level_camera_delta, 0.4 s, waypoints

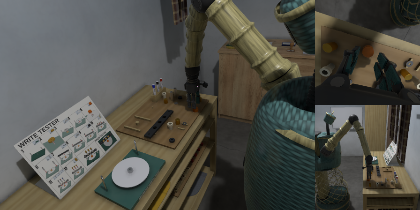R 128 727 1149, -1 100 0, -51 -1 -86, 50. Base. Camera 794, -7 53 85, 99 13 0

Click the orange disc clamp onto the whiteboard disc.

R509528496500500499500 B500500500
